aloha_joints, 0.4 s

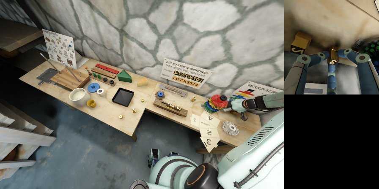R joints 44 48 88 41 34 -146, 464 -377 33, 33 7 -94, 33 93 18, 23, tips 0 -15 146, 20 12 146, -17 10 146. Torso joints 281. Base. Camera 41 221 717, 53 9 -84, 16 -99 0
[0.767, 0.839, 1.541, 0.713, 0.587, -2.547, 0.16, 0.000, -0.015, 0.146, 0.020, 0.012, 0.146, -0.017, 0.010, 0.146, 0.281, 0.000, 0.000, 0.000]

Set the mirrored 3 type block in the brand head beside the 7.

[0.768, 0.834, 1.546, 0.713, 0.588, -2.546, 0.02, 0.000, -0.008, 0.143, 0.009, 0.005, 0.142, -0.004, 0.003, 0.141, 0.281, 0.000, 0.000, 0.000]
